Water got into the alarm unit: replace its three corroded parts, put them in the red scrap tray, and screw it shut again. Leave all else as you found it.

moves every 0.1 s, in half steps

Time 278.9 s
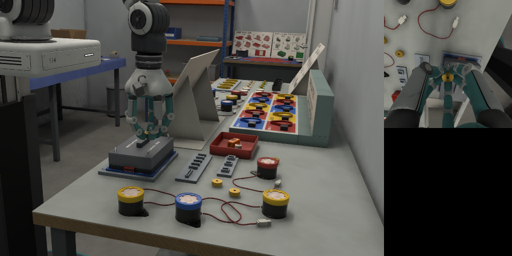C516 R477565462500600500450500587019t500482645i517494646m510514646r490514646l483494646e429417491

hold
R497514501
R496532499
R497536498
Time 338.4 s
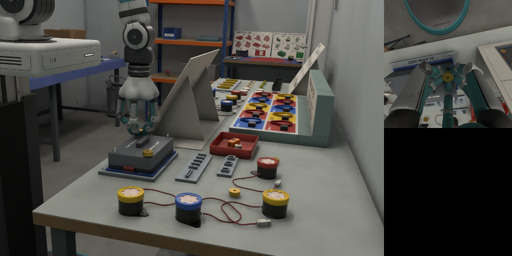C516 R466575502500600500600500507019t500482645i517494645m510514646r490514646l483494645e434416508

R498496499500608500500m491490493r506488493l511503494
R498496499500606500500
R497496498500606500500
R496498499498606499500
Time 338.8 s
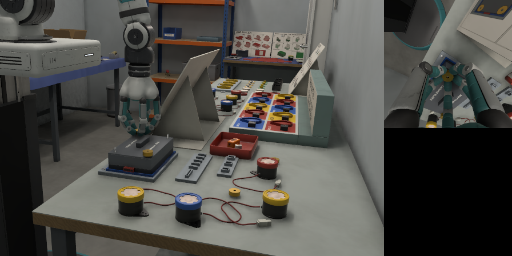C516 R467575502499600500575500434019t500482645i517494645m510514646r490514646l483494645e434416508

R497498501498606499500
R498498499501606498500
R498496499501604498500t500507496i490504494m494491494r506490494l510504495
R497496498500574500500t500503499i496502498m497496498r502496498l504502498
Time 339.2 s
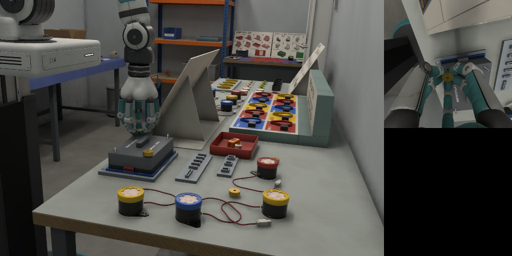C516 R467575502500600500511500401019t500482645i517494645m510514646r490514646l483494645e434416508

R497496498500536500500t500499500i501500500m500501500r500501500l499500500
hold
Rm500501500r499500500
R498498499t500500499i500500499r499500499l500500499
Rt500499500i501500500m501501500r499501500l499499500
R498498499500498500500t500499500i501500500r499501500l499499500
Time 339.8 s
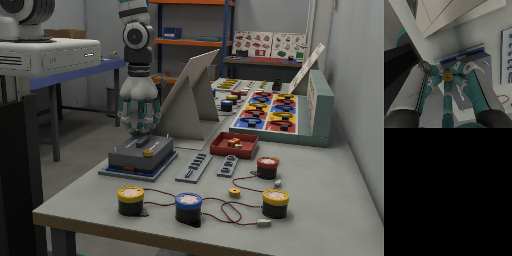C516 R466575502500600500502500400024t500479646i519494645m511516646r488516646l481493646e434416508

R497498501500466500500t500499500
R497498501500422500500
R498498499500398500500t500499500i502499500m502502500r499502500l499500500
R498498499500392500500
